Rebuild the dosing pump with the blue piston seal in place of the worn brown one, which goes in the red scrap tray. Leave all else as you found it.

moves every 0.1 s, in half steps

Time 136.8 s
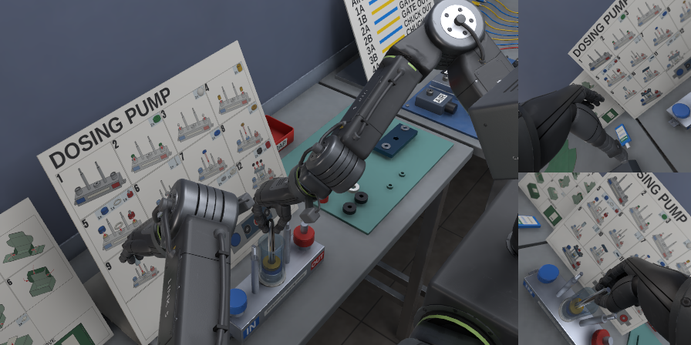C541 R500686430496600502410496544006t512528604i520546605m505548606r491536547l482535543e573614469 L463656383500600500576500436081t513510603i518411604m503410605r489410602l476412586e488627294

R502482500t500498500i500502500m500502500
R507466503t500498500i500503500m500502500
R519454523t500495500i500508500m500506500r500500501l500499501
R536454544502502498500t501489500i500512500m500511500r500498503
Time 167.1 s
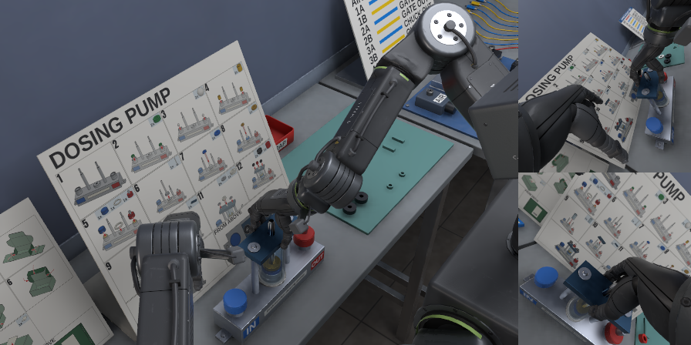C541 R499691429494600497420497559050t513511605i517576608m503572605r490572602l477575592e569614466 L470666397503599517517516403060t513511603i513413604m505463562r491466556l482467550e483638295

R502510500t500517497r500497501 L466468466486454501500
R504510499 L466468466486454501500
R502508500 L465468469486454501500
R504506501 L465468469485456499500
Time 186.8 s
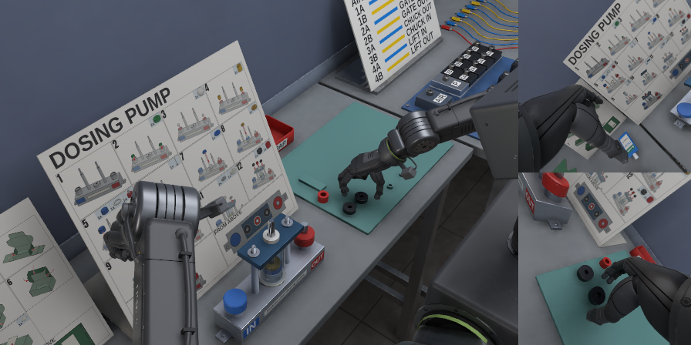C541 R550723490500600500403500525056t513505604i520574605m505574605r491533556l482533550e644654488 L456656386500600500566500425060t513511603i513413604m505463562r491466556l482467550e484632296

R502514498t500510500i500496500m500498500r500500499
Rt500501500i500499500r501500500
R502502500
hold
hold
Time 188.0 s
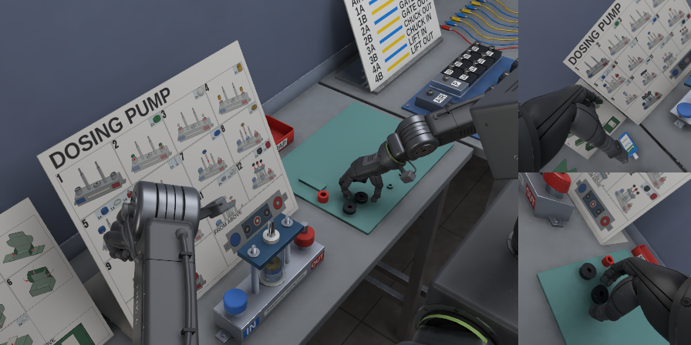C541 R550725490500600500403500525043t513511604i519567605m505567605r491533556l482533550e643655488 L456656386500600500566500425060t513511603i513413604m505463562r491466556l482467550e484632296

Rt500504500i500495500m500495500
Rt500504500i500495500
Rt500504500i500495500m500495500
Rt500504500i500495500m501496500
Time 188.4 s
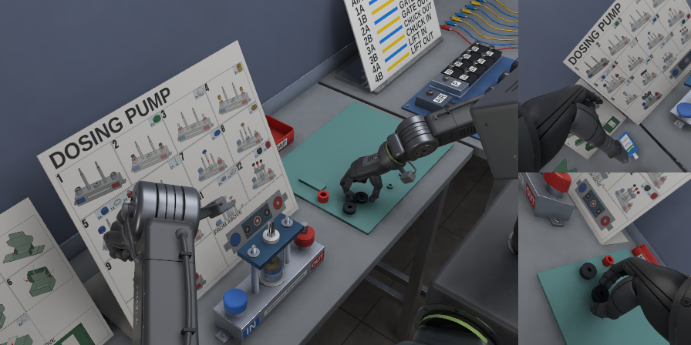C541 R550725490500600500403500525032t513516604i519561605m505561605r491533556l482533550e643655488 L456656386500600500566500425060t513511603i513413604m505463562r491466556l482467550e484632296

Rt500504500i500495500m501495500
Rt500504500i500495500m500495500
Rt500504500i500495500m500495500
Rt500499500i500495500m499500500
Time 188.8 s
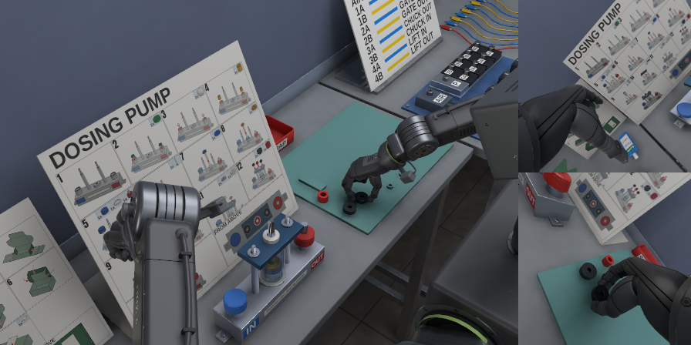C541 R550725490500600500403500525025t513518605i520556606m505557605r491533556l482533550e643655488 L456656386500600500566500425060t513511603i513413604m505463562r491466556l482467550e484632296

Rt500504499i500499499m500499499
Rt501510498i500497499m500497499r500501498l500500498
Rt501515496i499496498m500494498r500500497
Rt501511498i499496499m500495499
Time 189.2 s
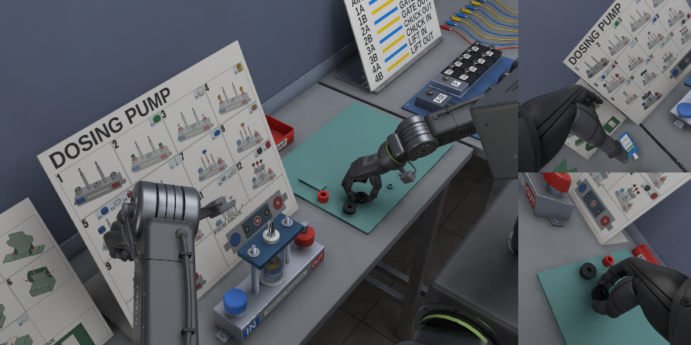C541 R550725490500600500403500525023t513520604i520556605m505557605r491534553l482533548e643655488 L456656386500600500566500425060t513511603i513413604m505463562r491466556l482467550e484632296

Ri499494499m500494498r500500498l501500498
Rr500500498
Rt501510498r500500498l501500498
R500496500t501511497r500500498l500500498
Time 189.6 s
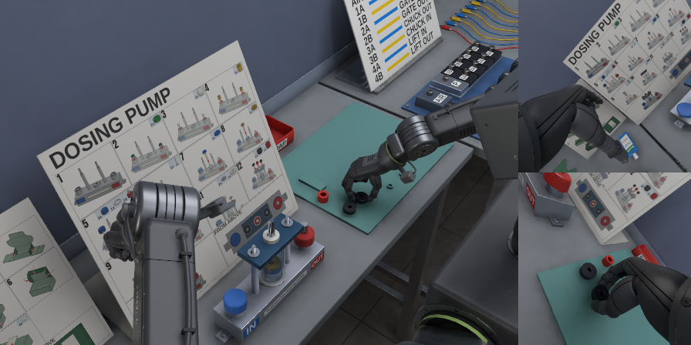C541 R550725490500600500403500525023t513520604i520555605m505556605r492533551l483533546e643655488 L456656386500600500566500425060t513511603i513413604m505463562r491466556l482467550e484632296

R500482500t501512497r500500498
R499462496r500500498l500500498
R490434484i499494498r500501498
R477412468m500494498l500501498
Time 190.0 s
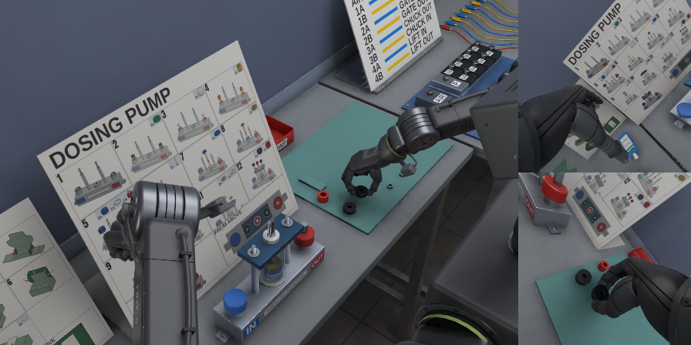C541 R549718489500600500403500525023t513520604i520555605m505556605r492534549l482533544e644654487 L456656386500600500566500425060t513511603i513413604m505463562r491466556l482467550e484632296

R458404448t501513497
R444406430i499493498m500493498r500501499
R436412420t501515497r500501499l500501499
R433416416
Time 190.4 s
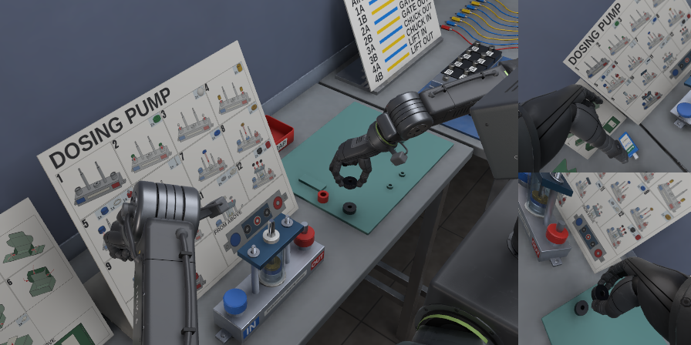C541 R540702478500600500403500525023t513520604i520555605m506556605r492535548l482535543e637648490 L456656386500600500566500425060t513511603i513413604m505463562r491466556l482467550e484632296

R433416416r500501499
R433416414
R433416414
R433416414e400432491
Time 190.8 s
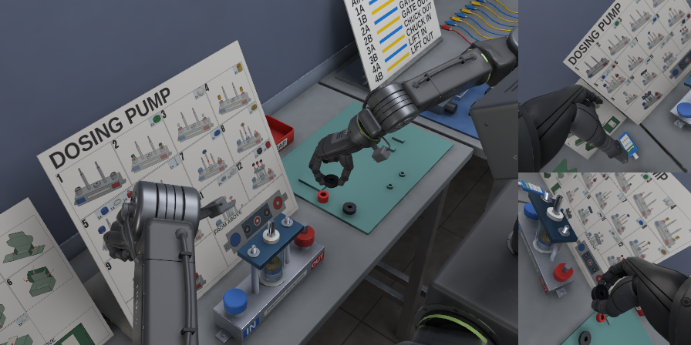C541 R528688464501600500403501525023t513520605i520555605m506556605r492536547l482535543e620638492 L456656386500600500566500425060t513511603i513413604m505463562r491466556l482467550e484632296

R433416416e400428480
R433418416e402430472
R431422415e400434464
R428430411e399442456
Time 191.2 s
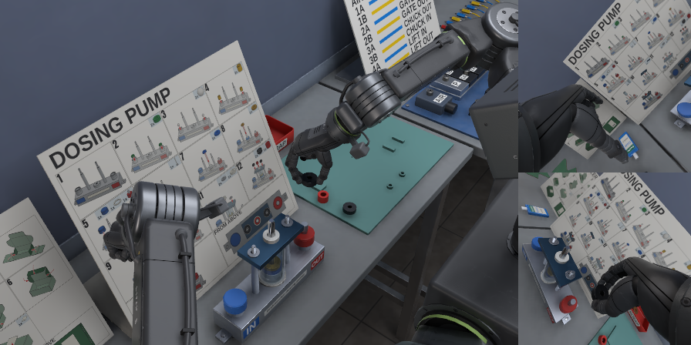C541 R516675450501600500403501525023t513520605i520555605m506556605r492536547l482535543e603626488 L456656386500600500566500425060t513511603i513413604m505463562r491466556l482467550e484632296

R425450406e393450449
R422474400e388464442
R419504399e383478439
R422524400e384494437
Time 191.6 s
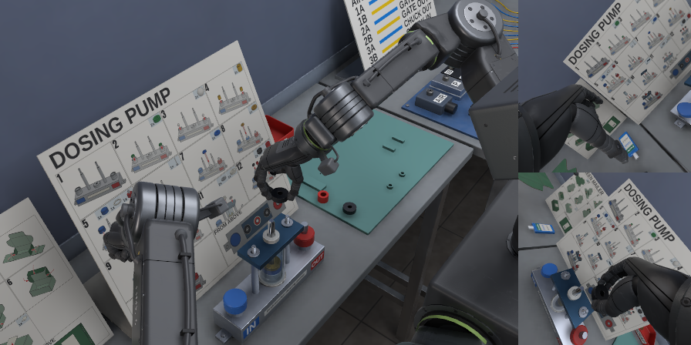C541 R502671433501600500403501525023t513520605i520555605m506556605r492536547l482535543e584619478 L456656386500600500566500425060t513511603i513413604m505463562r491466556l482467550e484632296

R430540413e398506442
R444548428
R464552455
R483550477
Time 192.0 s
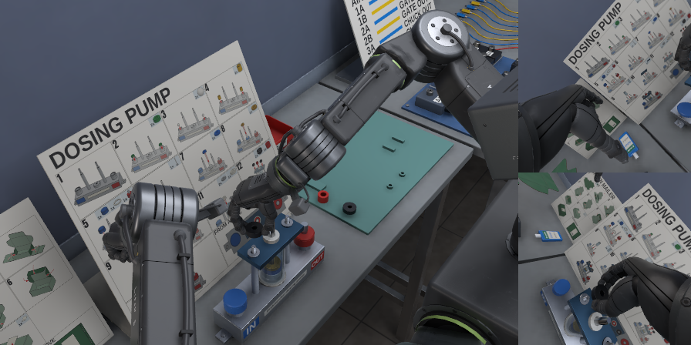C541 R492679421501600500403501525023t513520605i520555605m506556605r492536547l482535543e568620469 L456656385500600500566500425060t513511603i513413604m505463562r491466556l482467550e484632296

R496536493
hold
R504506501
hold
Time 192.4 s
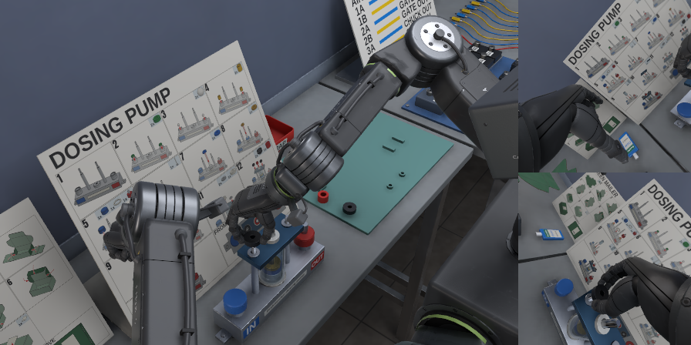C541 R491682421500600500403500525023t513520605i520555605m506556605r492536547l482535543e566622469 L456656386500600500566500425060t513511603i513413604m505463562r491466556l482467550e484632296

hold
hold
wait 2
R505500503
hold
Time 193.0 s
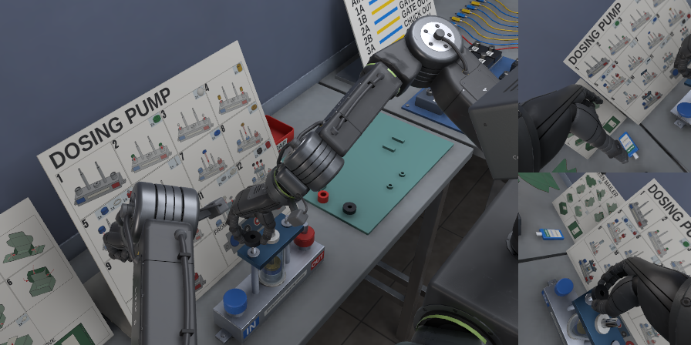C541 R492682421500600500403500525023t513520605i520555605m506556605r492536547l482535543e566623469 L456656386500600500566500425060t513511603i513413604m505463562r491466556l482467550e484632296

hold
hold
Rt502514496m499492497
hold
hold
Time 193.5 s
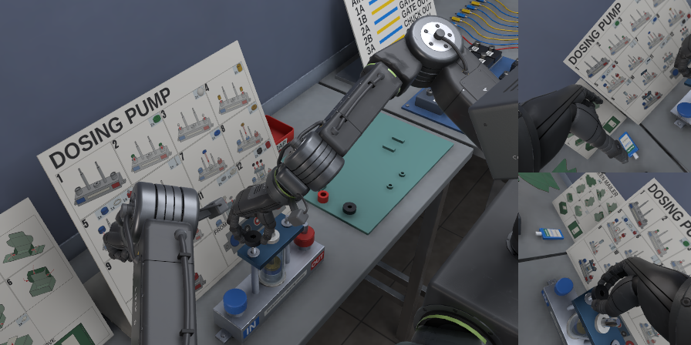C541 R492683421500600500403500525023t514520604i520555605m505556605r492536547l482535543e567623469 L456656386500600500566500425060t513511603i513413604m505463562r491466556l482467550e484632296

R504500499
R506504499
R506510499
R504516499
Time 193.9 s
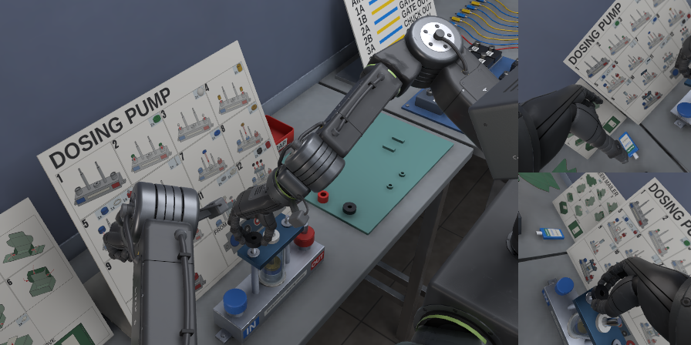C541 R492683421500600500403500525023t514520604i520555605m505556605r492536547l482535543e566623470 L456656386500600500566500425060t513511603i513413604m505463562r491466556l482467550e484632296

R502518502
R502516502
R504512499
Rt500514496m500493497
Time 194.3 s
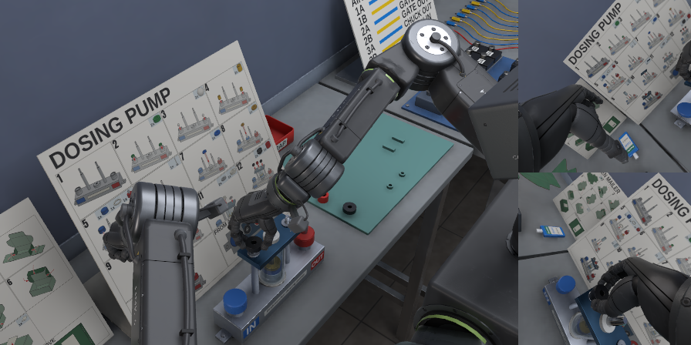C541 R492686421500600500403500525023t514520604i520555605m505556605r492536547l482535543e566624470 L456656386500600500566500425060t513511603i513413604m505463562r491466556l482467550e484632296

hold
hold
Rt500511498i499495499m500495498
R504500501t500504500i500498500m500498500
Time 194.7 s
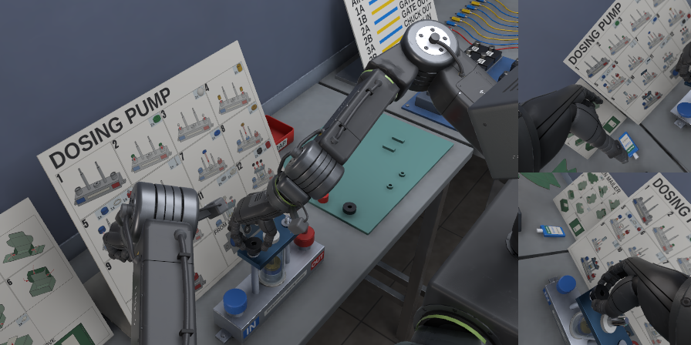C541 R492687421500600500403500525023t513520604i520556605m504556605r492536547l482535543e566625470 L456656386500600500566500425060t513511603i513413604m505463562r491466556l482467550e484632296

Rt500499500i500501500m500501500
Rt500498500
Rt500498500i500501500m500501500
R500498502t500498500i500502500m500502500
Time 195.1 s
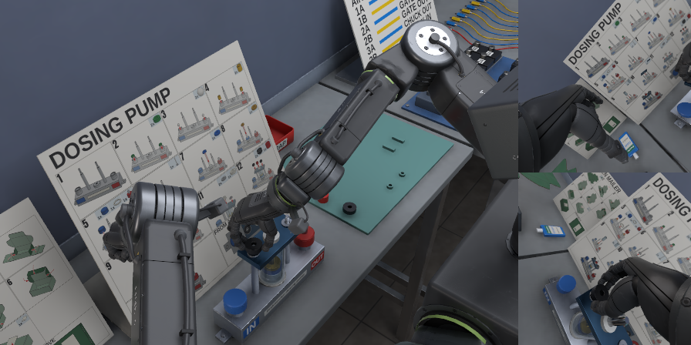C541 R492687421500600500403500525027t513518605i520558606m504558605r492536547l482535543e566625470 L456656386500600500566500425060t513511603i513413604m505463562r491466556l482467550e484632296

R487500507499500496500t500495500i500507500m500506500r500500501l500500501
R473500508498500492500t500493500i500510500m500509500r500498503
R464502495i500508500r500499505l500498504e475506479
R461500482t499498500m501504500r500499503l500499503e467504468
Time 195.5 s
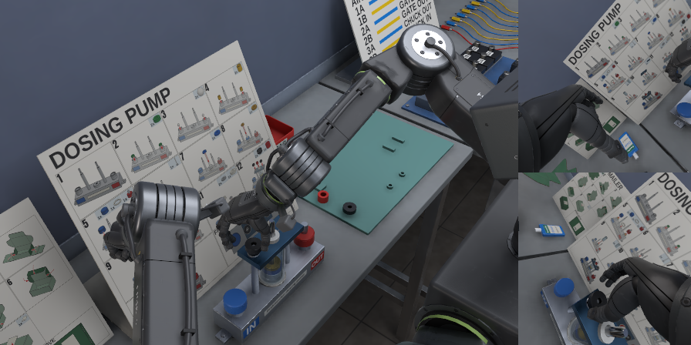C541 R488687421504600499403504525049t512505604i520567606m505567605r492534551l482534545e563626468 L456656386500600500566500425060t513511603i513413604m505463562r491466556l482467550e484632296

R459500482t500504500r500500502l501499505e469504470
R456500495t501509500r500500502
R463500520t500513500l501499503
R478500541t498514500l500500501
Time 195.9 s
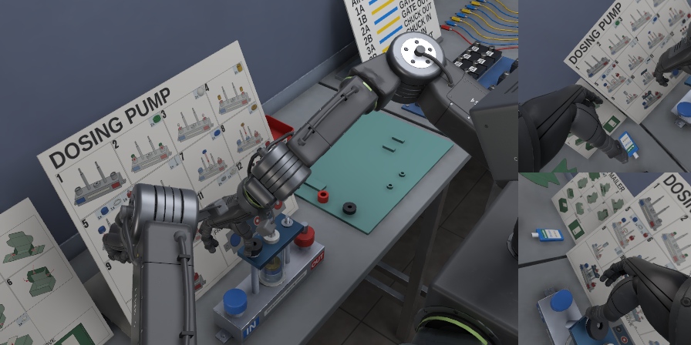C541 R481687421504600499403505525045t516509605i520567606m505567605r492534553l482533549e559627464 L456656385500600500566500425060t513511603i513413604m505463562r491466556l482467550e484632296

R505500552t496511499r500500502l500500501
R526498548l500500501
R543498528t499498500
R546498505t500495501r500500501
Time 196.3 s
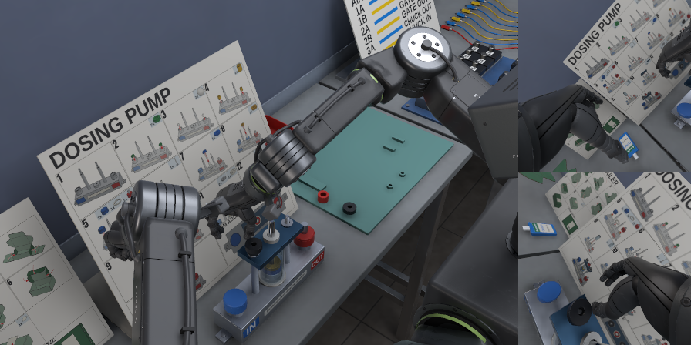C541 R484687428504600499403504525039t512516604i520567606m505567605r492534555l482533550e563628469 L456656386500600500566500425060t513511603i513413604m505463562r491466556l482467550e484632296

R537500480
R523500462e493488487
R502498453t502496500e478490472
R483498450t507496500
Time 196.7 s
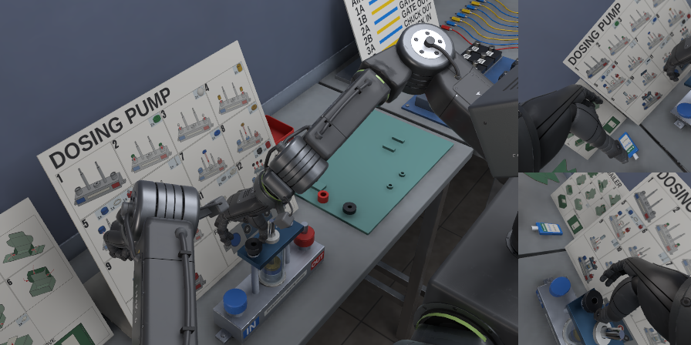C541 R488688423504600499403504525047t503507604i520567606m505567605r492534555l482533550e564626469 L456656386500600500566500425060t513511603i513413604m505463562r491466556l482467550e484632296

R466498464t511500501
R456498485t514507501
R458500515t511513501
R473502538t504515500
